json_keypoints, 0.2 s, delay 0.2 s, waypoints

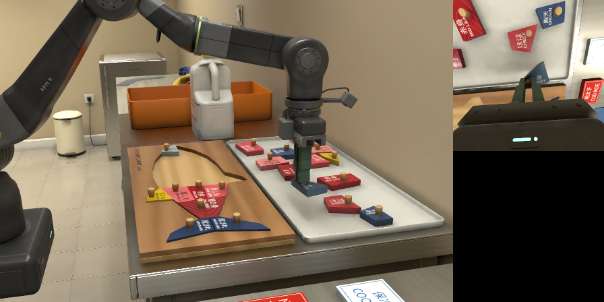R 692 -185 87, 0 0 -100, 0 -100 0, 12. Base. Camera 372 -1033 417, 19 94 -30, 98 -20 -2
{"arm": {"points": [691.5, -184.8, 207.5, 691.9, -168.7, 87.4, 692.0, -201.1, 87.5]}, "base": [0.0, 0.0, 0.000]}

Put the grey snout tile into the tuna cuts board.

{"arm": {"points": [648.8, -82.0, 215.5, 650.7, -71.8, 95.5, 650.7, -92.2, 95.5]}, "base": [-0.1, -0.2, 0.001]}
